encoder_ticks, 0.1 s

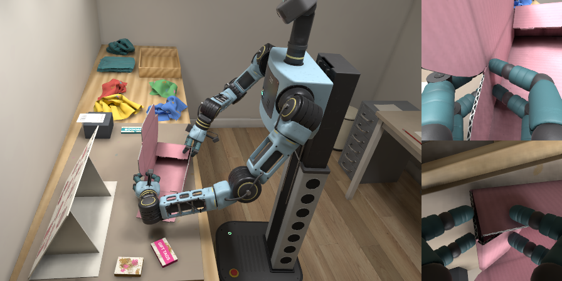R joints 23 30 -59 121 20 -84 -18, 395 -35 856, 39 21 -90, 4 97 25, 34, tips 19 -25 110, 19 25 110, -19 26 111, -19 -26 110. L joints 27 13 -2 52 89 -83 -18, 547 130 860, 20 -95 -25, -98 -16 -15, 0, tips 19 3 124, 19 -9 129, -19 -6 128, -19 7 126. Torso joints 734. Base. Camera 403 1037 1669, -8 -82 -57, -100 4 8
2312,2392,1374,3430,2278,1097,1842,34,19,-25,110,19,25,110,-19,26,111,-19,-26,110,2352,2199,2029,2638,3066,1105,1840,0,19,3,124,19,-9,129,-19,-6,128,-19,7,126,734,0,0,2048

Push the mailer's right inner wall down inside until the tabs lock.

2343,2352,1370,3388,2302,1029,1836,36,19,-26,109,19,27,111,-19,27,109,-19,-25,109,2361,2195,2028,2610,3064,1107,1820,0,18,-9,117,19,24,104,-19,24,105,-19,-23,105,734,0,0,2048
